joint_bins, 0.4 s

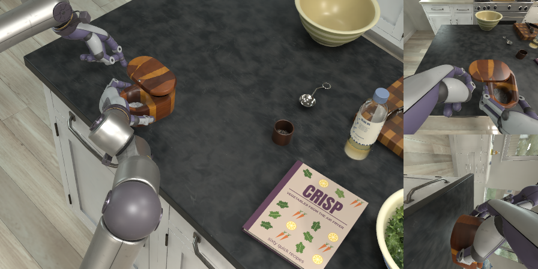R joints -20 24 116 -161 14 74, 576 -18 121, 77 -24 -59, 27 96 -4, 86, tips 17 3 137, 28 106 138, 6 105 138, -17 104 134. L joints -20 36 58 -4 67 32, 588 82 178, -29 -48 -83, -94 -1 33, 0, tips 36 -86 104, 29 -124 133, 5 -28 83, -11 -24 77. Camera -230 -565 1240, 57 26 -78, 49 -87 7

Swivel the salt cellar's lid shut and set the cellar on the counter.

128 128 128 129 128 127 172 128 128 128 128 128 128 128 128 128 128 128 128 117 161 73 122 153 152 0 128 128 128 128 128 128 128 128 128 128 128 128
